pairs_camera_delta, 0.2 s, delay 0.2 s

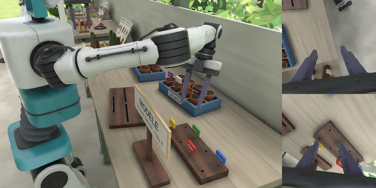R 188 30 802, -20 95 26, 86 29 -42, 54. L -322 -368 1170, 2 88 48, -98 12 -18, 65. Base. Camera 563, -2 -87 -49

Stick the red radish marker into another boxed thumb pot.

R: position x=-9 y=+35 z=-57 rotation rx=-2.3 ry=+14.1 rz=+9.0 | L: position x=+0 y=+0 z=+0 rotation rx=+0.1 ry=+0.0 rz=+0.0 | base forward=+0 left=+0 turn_left=+0.0
